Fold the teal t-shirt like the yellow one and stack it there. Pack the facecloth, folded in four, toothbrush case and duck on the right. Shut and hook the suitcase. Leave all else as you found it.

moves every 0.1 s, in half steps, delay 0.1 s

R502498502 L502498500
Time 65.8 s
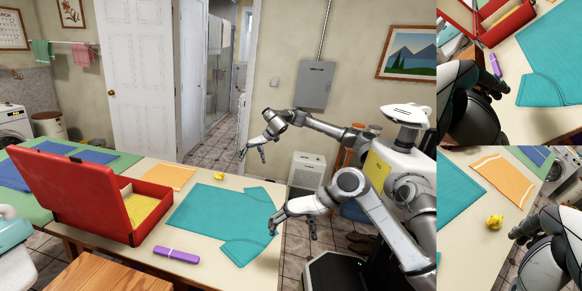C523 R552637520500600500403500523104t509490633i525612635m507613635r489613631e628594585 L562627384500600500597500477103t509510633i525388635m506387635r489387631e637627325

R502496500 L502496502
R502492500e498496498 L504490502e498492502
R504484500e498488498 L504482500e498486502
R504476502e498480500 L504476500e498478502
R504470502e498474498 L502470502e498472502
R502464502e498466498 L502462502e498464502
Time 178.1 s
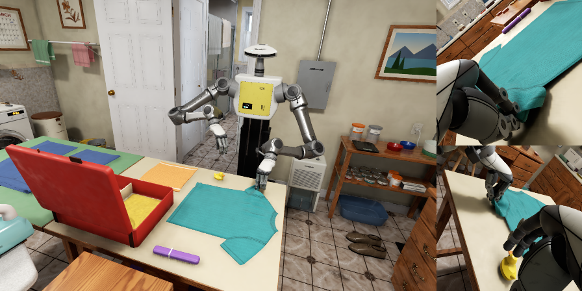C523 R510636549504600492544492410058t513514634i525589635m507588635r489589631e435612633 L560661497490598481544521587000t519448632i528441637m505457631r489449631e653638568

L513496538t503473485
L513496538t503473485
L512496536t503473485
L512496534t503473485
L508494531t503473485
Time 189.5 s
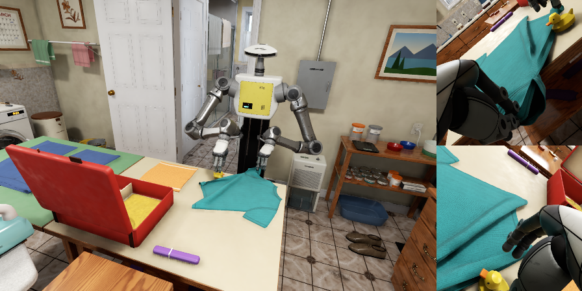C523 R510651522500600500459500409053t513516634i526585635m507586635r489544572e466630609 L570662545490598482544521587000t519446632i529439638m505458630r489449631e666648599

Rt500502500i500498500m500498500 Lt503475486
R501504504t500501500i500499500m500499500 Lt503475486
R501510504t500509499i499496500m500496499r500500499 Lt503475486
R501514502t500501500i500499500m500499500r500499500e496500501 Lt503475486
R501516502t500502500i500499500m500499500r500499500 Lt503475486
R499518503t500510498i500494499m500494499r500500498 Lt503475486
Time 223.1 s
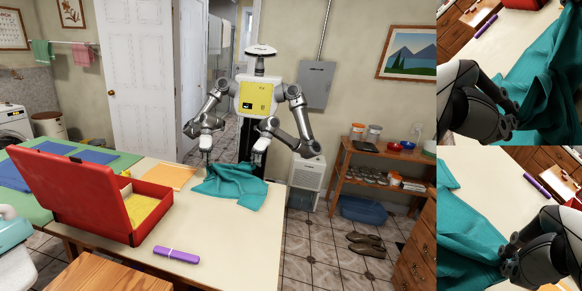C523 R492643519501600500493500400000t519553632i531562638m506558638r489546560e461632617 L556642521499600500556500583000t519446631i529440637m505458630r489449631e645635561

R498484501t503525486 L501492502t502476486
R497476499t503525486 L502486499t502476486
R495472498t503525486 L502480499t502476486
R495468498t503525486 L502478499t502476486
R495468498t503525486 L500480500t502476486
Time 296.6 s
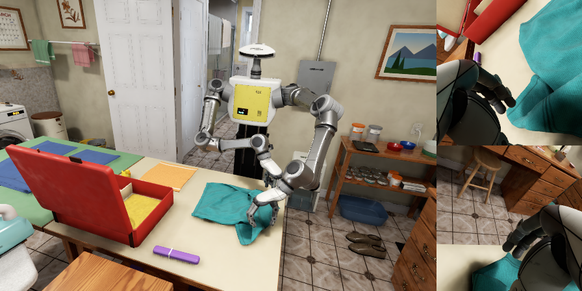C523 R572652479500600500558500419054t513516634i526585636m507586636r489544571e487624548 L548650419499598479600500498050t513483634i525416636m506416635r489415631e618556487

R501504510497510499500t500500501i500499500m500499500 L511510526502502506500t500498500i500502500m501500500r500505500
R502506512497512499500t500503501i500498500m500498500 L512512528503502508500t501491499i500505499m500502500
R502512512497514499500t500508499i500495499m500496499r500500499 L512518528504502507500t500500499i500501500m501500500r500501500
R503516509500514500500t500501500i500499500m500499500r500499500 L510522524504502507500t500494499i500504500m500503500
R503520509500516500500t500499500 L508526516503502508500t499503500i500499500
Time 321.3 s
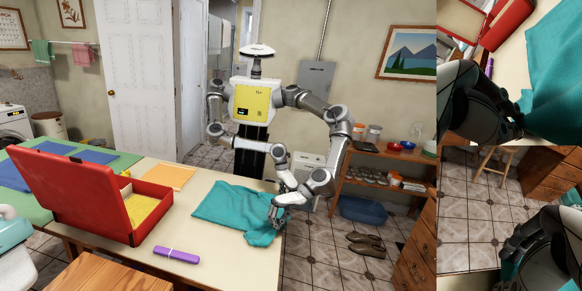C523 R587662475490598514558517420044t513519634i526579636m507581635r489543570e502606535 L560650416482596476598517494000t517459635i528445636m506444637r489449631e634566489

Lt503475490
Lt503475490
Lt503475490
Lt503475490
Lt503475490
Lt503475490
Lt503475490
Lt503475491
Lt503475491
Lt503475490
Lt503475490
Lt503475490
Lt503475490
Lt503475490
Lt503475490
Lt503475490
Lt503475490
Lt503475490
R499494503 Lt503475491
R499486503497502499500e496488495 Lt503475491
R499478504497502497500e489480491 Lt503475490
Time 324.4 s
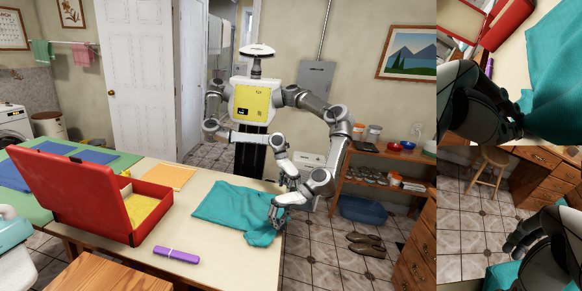C523 R588649476495600507558509419049t513518633i525583635m507583635r489543571e495600533 L560650416482596476598517494000t517459635i528445636m506444637r489449631e634566489

Lt503475490
Lt503475490
R489494506 Lt503475490
R471486508497500499500 Lt503475490
R453478510 Lt503475490
R441472512497500497500 Lt503475490
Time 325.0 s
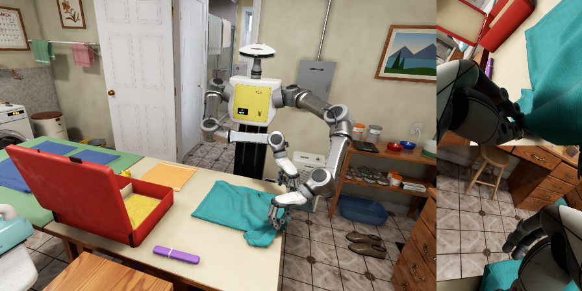C523 R583646476495600506558508419049t513518634i525583635m507583635r489543571e490600533 L560650416482596476598517494000t517459635i528445636m506444637r489449631e634566489

R434470512497500497500 Lt503475490
R428468512497500497500 Lt503475490
R422468514497500499500 Lt503475491
R414468515497500497500e418486520 Lt503475491
R408472515497500497500 Lt503475490
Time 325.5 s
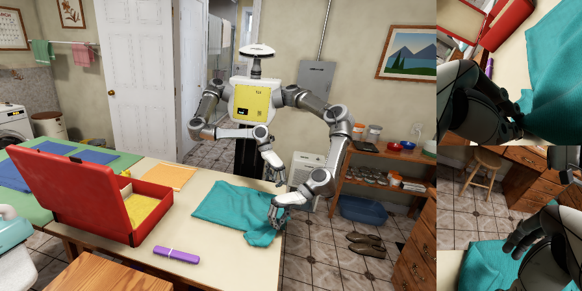C523 R566640479498600503558504419049t513518634i525583635m507583635r489543571e471600537 L560650416482596476598517494000t517459635i528445636m506444637r489449631e634566489

R401480515495500498500 Lt503475490
R398488516 Lt503475490
R394492517499498498500 Lt503475490
R393496515502496499500 Lt503475490
R391498514500496500500 Lt503475490
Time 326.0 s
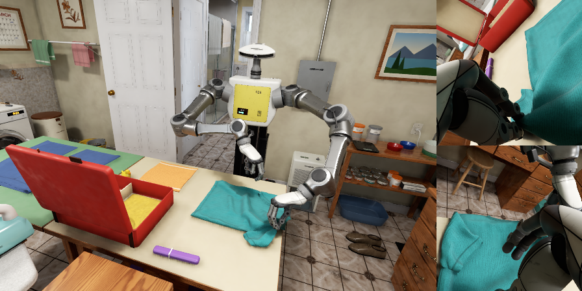C523 R538636482500600500560499420049t513518634i525583635m507583635r489543571e448598549 L560650416482596476598517494000t517459635i528445636m506444637r489449631e635566489

R389500515500496500500 Lt503475490
R389500515 Lt503475490
R393498514503496501500e432468555 Lt503475490
R394498513e436460554 Lt503475491
R396498512500496500500e443464556 Lt503475491
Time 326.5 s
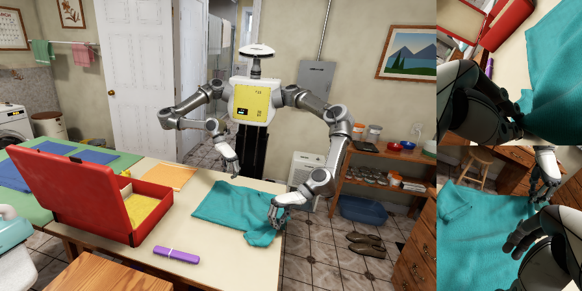C523 R513636485500600500562500422049t513518634i525583635m507583635r489543571e429592564 L560650416482596476598517494000t517459635i528445636m506444637r489449631e635566490

R398498512 Lt503475490
R405498512500498500500 Lt503475490
R413498511503498501500 Lt503475490
R418498509501496502500 Lt503475490
R425498509 Lt503475490
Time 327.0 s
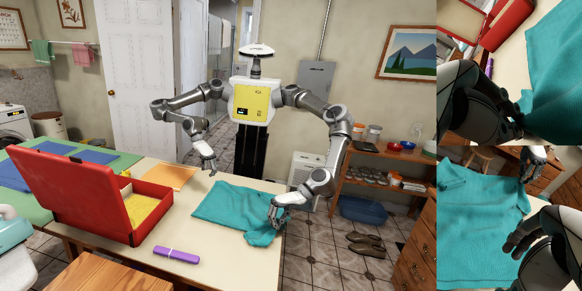C523 R489636487500600500564500423049t513518634i525583635m507583635r489543571e418584577 L560650416482596476598517494000t517459635i528445636m506444637r489449631e634566490

R433500508500498500500 Lt503475490
R441500507 Lt503475490
R455498505 Lt503475490
R476498504 Lt503475490
Lt503475491
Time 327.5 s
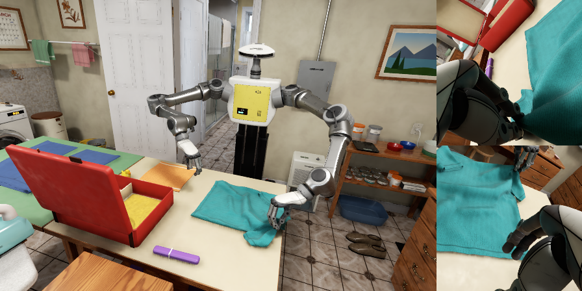C523 R474636488500600500565499424049t513518634i525583635m507583635r489543571e414581584 L560650416482596476598517494000t517459635i528445636m506444637r489449631e634566490

Lt503475491
Lt503475490
Lt503475490
Lt503475490
R503498503500498500500 Lt503475490
Lt503475490
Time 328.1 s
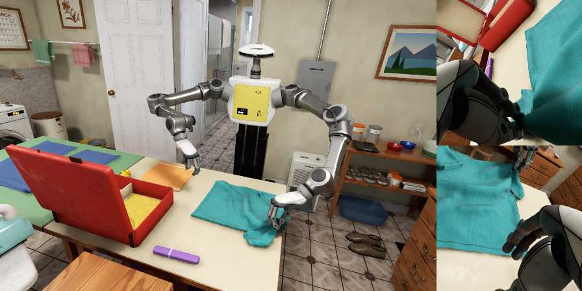C523 R474636488500600500565500424049t513518634i525583635m507583635r489543571e414581584 L560650416482596476598517494000t517459635i528445636m506444637r489449631e634566489

Lt503475490
Lt503475490
Lt503475490
Lt503475490
L504502505t503475491
L508508506t503475491
L515514506503500501500t503475490
L518518504t503475490
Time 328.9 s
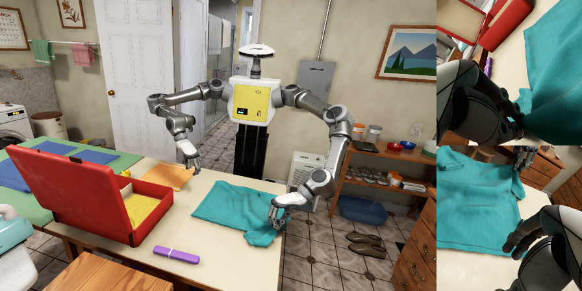C523 R474636488500600500566500425049t513518634i525583635m507583635r489543571e414581584 L562652417482596477598517494000t517459635i528445636m506444637r489449631e635567490

L518520504502500499500t503475490
L518520504t503475490
L519522506502500499500t503475490
L521522506t503475490
L520520504502500499500t503475490
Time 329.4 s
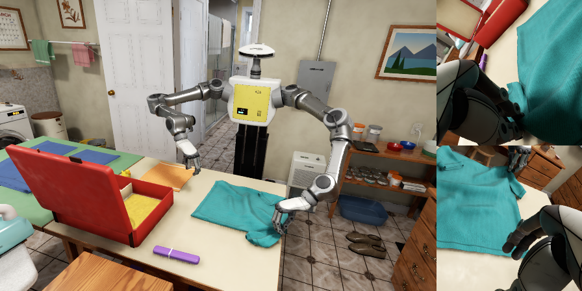C523 R474636488500600500566500425049t513518634i525583635m507583635r489543571e414581584 L567658417482596479598517495000t517459635i528445636m506444637r489449631e637571490

L518518504t503475490
L515516506t503475491
L512512504502500499500t503475491
L508506504t503475490
L503502503t503475490
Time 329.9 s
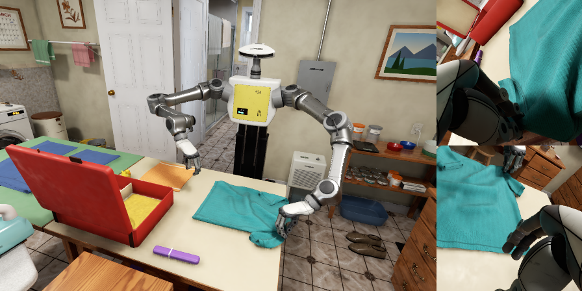C523 R474636488500600500566500425049t513518634i525583635m507583635r489543571e414581584 L570662418483596480598517495000t517459636i528445636m506444637r489449631e637574491

Lt503475490
Lt503475490
Lt503475490
Lt503476491
Lt501486495i496505498m500500498r499492501
Lt498506498i499489500m501485499r499478502
Lt497521499i497474500m500479500r500468502
Lt496525500i499476500m500475500r501477500
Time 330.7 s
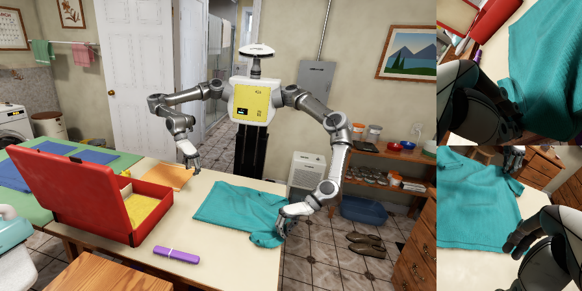C523 R474636488500600500566500425049t513518634i525583635m507583635r489543571e414581584 L570662418483596480598516495005t517459634i526440636m507436635r488435633e637574491

Lt497519500i499481499m500485500r501490498
Lt499507499i499493499m500493499r500497498
hold
hold
hold
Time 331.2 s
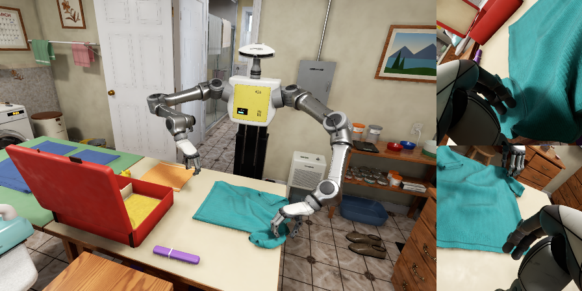C523 R474636488500600500566500425049t513518634i525583635m507583635r489543571e414581584 L570662418483596480598516495048t513482634i525417635m507417635r489417631e637574491

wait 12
L501490502
L501480502499498498500
L500470500499496496500
L500468500500496494500
L502466499500496494500
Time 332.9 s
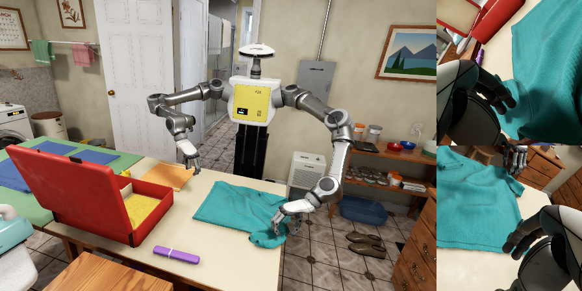C523 R474636488500600500566500425049t513518634i525583635m507583635r489543571e414581584 L570657417486597480599513497048t513482634i525417635m507417635r489417631e638570491

R501498502 L502466499500496494500
L501470502501496496500
L501474502
L501484502499498498500
hold
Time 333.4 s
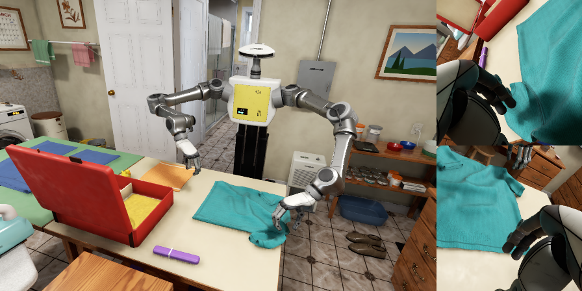C523 R474636488500600500566500425049t513518634i525583635m507583635r489543571e414581583 L570651417489597479599511499048t513482634i525417635m507417635r489417631e639563490

hold
hold
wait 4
L494496494501492497500
L486490484501484497500
L479484476501476496500
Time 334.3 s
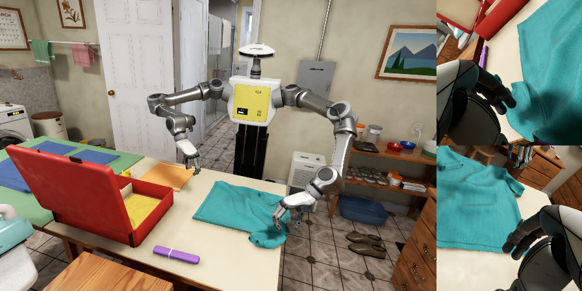C523 R474636488500600500566500425049t513518634i525583635m507583635r489543571e414581584 L569651416491597479600509503048t513482634i525417635m507417635r489417631e637562490

L473482471500472494500
L471482470500470494500
L473482469500470494500
L476484474499472496500
L480486479499478496500
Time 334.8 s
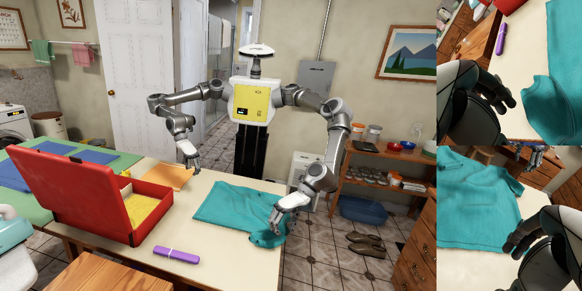C523 R474636488500600500566500425049t513518634i525583635m507583635r489543571e414581583 L563647407502598480595504530048t513482634i525417635m506417635r489417631e627557488

L490492491499488498500
L497494497
hold
hold
R522500514500508500500t500501501i500499501m500498500 L503496516500498500500
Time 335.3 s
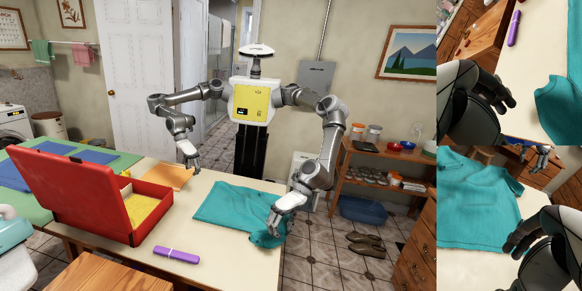C523 R474636488500600500566500425049t513518634i525583635m507583635r489543571e414581584 L561646405504598480594504535048t513482634i525417635m506417635r489417631e624556487

R543502526500518500500t501504501i500496501m500496500 L506494530502498499500
R560504534500524500500t500501500i500499500m500499500 L510490541502498499500
R566506539498528501500t500506499i500497499m500497499r500500499 L512488547504498501500
R571512539497532499500t500501500i500498500m500499500r500500501 L513488550504496501500
R571520541497534499500t500504500i500497500m500498500r500500499 L512488553506496500500
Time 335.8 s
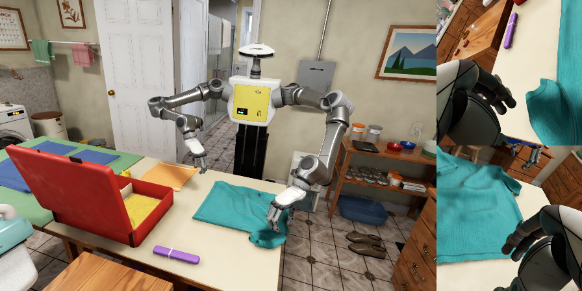C523 R486637495500600499551499414042t514522634i525580635m507580635r489543571e416590584 L563645413504598482593503537048t513482634i525417635m506417635r489417631e631549489

R569526540497536499500t500508499i500495500m500496500r500500498 L513488557506496500500
R567530541498538501500t500499500i501500500m499500500r500501500 L514488561507496502500
R561536536498540501500i500501500m500501500r500500501 L515486562507496502500
R555542532498540501500 L514486561506496500500
R545544527500538500500t500498500i500501500 L512486559506496500500
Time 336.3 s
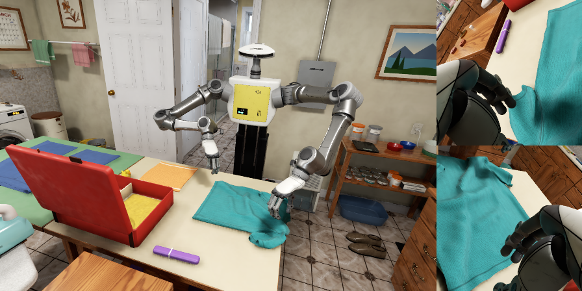C523 R502645504500600497519497402039t514523634i526578635m507579635r489544571e427611582 L566642428504599486591502540048t513482634i525417635m506417635r489417631e640540493

R536546524500534500500e552566493 L511488557506498500500
R528554520500524500500e540552501 L512490553506498500500
R520560516 L510490547506498500500
R514562510 L508490542504498501500
R509558508 L505490534504498501500
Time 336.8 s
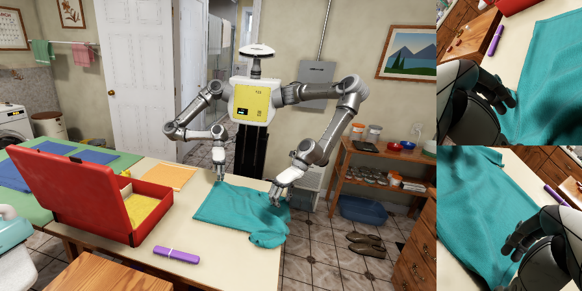C523 R510658509500600497498497400041t514522634i526579635m507579635r489543571e437624584 L569640441504600491590500543048t513482634i525417635m506417635r489417631e645534496

R504536505498500501500 L503494522
hold
hold
hold
hold
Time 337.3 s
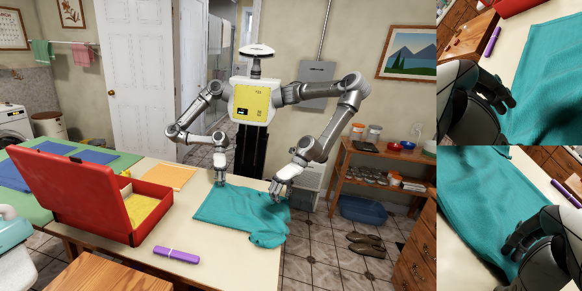C523 R511664509500600496498496400041t514522634i526579635m507579635r489543571e438627586 L570639445504600493590500543048t513482634i525417635m506417635r489417631e646533497

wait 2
R499500503
hold
R499498503
hold
Rt500501500i500498500m500499500
R500498500t501504500i500495500m500495500
R499498498
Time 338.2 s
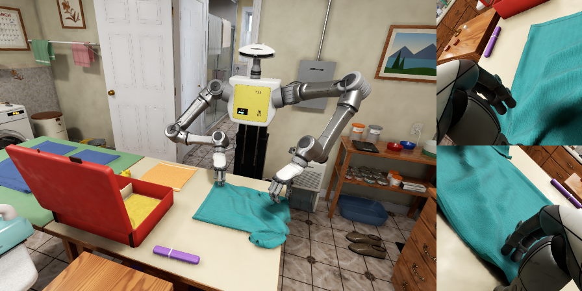C523 R511664509500600496498496400038t514523634i526577635m507578635r489543571e438627586 L570639445504600493590500543048t513482634i525417635m506417635r489417631e646533497

R499498496t501504500i500495500m500495500
Rt500503500i500495500m500495500
R499500498t500503500i500495500m500495500
R499500498t500503500i500495500m500495500
R501498496t501503500i500495500m500495500
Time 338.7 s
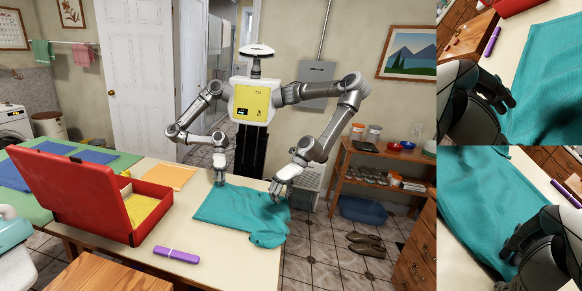C523 R511664508500600496498496400026t515528634i526570635m507570635r489543571e438627585 L570639445504600493590500543048t513482634i525417635m506417635r489417631e646533497

Rt501503500i500495500m500495500
R499498498t501504500i500495500m500495500
R499498498i500495500m500495500
R499498496t501504500i500495500m500495500
R501498496i500494500m500495500
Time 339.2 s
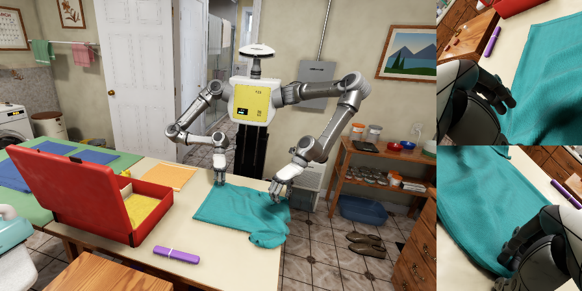C523 R511664507500600496498496400012t516533634i526562636m507562635r489543571e438626584 L570639445504600493590500543048t513482634i525417635m506417635r489417631e646533497

Rt501504501i500494500m500495500
R499498498i500494500m500495500
R499498496t501504500i500494499m500495500
Rt501506500i500494499m500495500
Rt501507500m500495500
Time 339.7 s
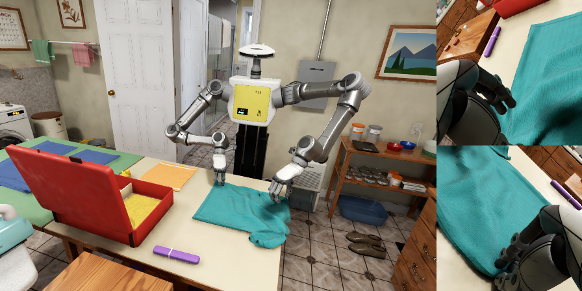C523 R511664506500600496498496400001t516537635i526554636m507555636r489543571e439626584 L570639445504600493590500543048t513482634i525417635m506417635r489417631e646533497

hold
Rt501506498i499498499
Rt502513496i498496499m499493497r500500499
Rt502520494i497493498m498490495r500500497
Rt503524492i497492497m498489494
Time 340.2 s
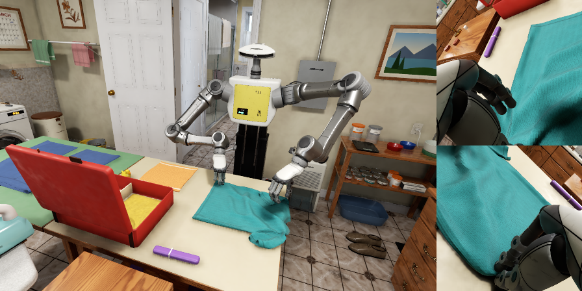C523 R511664506500600496498496400000t516538636i526551635m507553637r489544569e439626584 L570639445504600493590500543048t513482634i525417635m506417635r489417631e646533497

Rt503523492r500500497
Rt503523492r500500497
Rt503523492r500500497
Rt503523492r500500497
R499496503t503523492r500501497
R496492506t503523492r500501497
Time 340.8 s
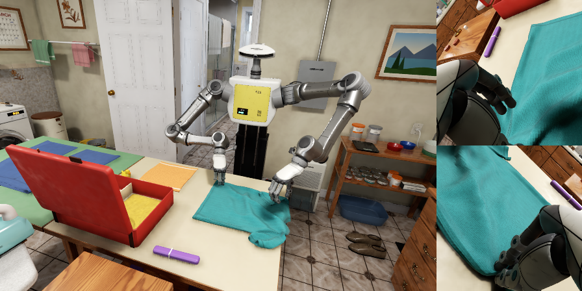C523 R511664506500600496498496400000t516539636i526551635m507552637r489544564e439626584 L570639445504600493590500543048t513482634i525417635m506417635r489417631e646533497

R491488510t503523492r500501497
R487486513t503522492e486486503
R486488513t503522492r500501498
R484492516500498500500t503522492
R481498519502494499500t503522492r500502499
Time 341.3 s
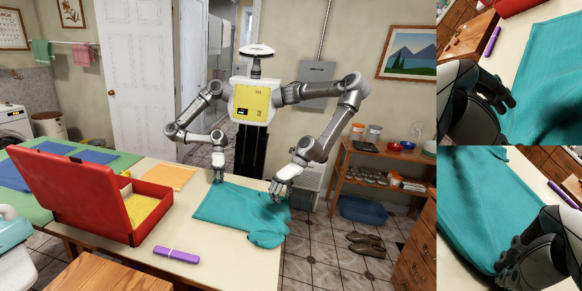C523 R508662508500600496498496400000t516539636i526551635m507553637r489545561e435624586 L570639445504600493590500543048t513482634i525417635m506417635r489417631e646533497

R481498519500492500500t503522492
R477498520500492500500t503522492
R478498522500492500500t503522492
R476498523500492500500t503522492
R476498523500492500500t503522492
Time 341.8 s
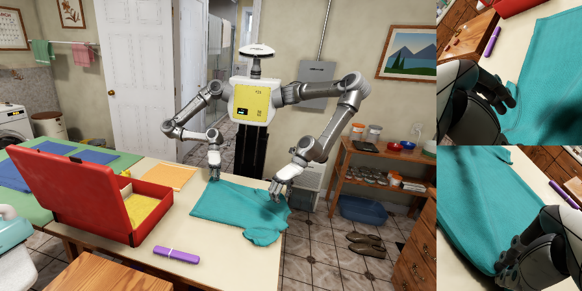C523 R503662513500600496505496400000t516539636i526551635m507552637r489547560e429620592 L570639445504600493590500543048t513482634i525417635m506417635r489417631e646533497

R476498523500492500500t503522492
R478498522500492500500t503522492
R478500522500492500500t503522492
R481498519500494500500t503522492
R483498518500494500500t503522492
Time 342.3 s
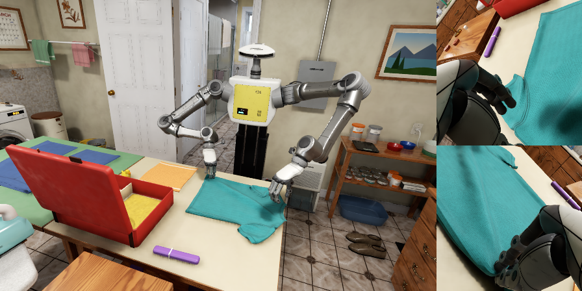C523 R497662518500600496513496401000t516539636i526551635m507552637r489547560e423616600 L570639445504600493590500543048t513482634i525417635m506417635r489417631e646533497

R484498516t503522492e482478515 L500498500
R487500513500496500500t503522492e485480512
Rt503522492e491490505
Rt503522492
R501498502t503522492
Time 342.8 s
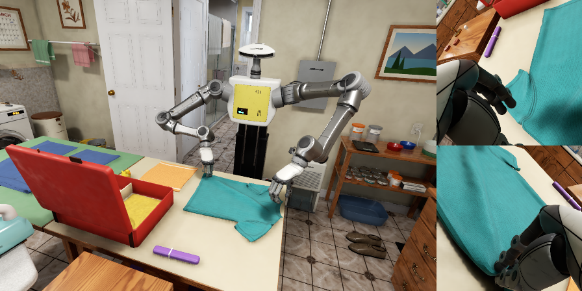C523 R494662520500600496515496401000t516539635i526551635m507552637r489547560e420613603 L570639444504600493590500543048t513482634i525417635m506417635r489417631e646533497

Rt503522492
Rt503522492
Rt503522492
Rt503522492 L500500513500504500500r500502500
Rt503522492 L497506528501512502500t500494500i500503500m500502500
Rt503522492 L497512546501518502500t500498501i500502500
Rt503522492 L498516556503524501500t500497500i500502500m500501500r500501500
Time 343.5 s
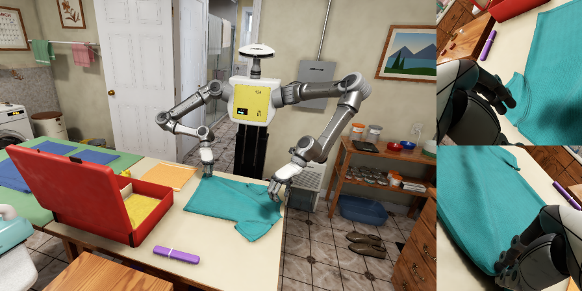C523 R494662520500600496515496401000t516539635i526551635m507552637r489547560e420613603 L569640449503600493593500537044t514479634i525419635m506418635r489418631e648534497

Rt503522492 L497516565503528503500t500490498i500506499m500504499
Rt503522492 L494520570505532502500t500498500i500501500m500501500
Rt503522492 L494522574506534504500t500502500
Rt503522492 L493522578506536504500t499506501
Rt503522492 L493522578506536504500
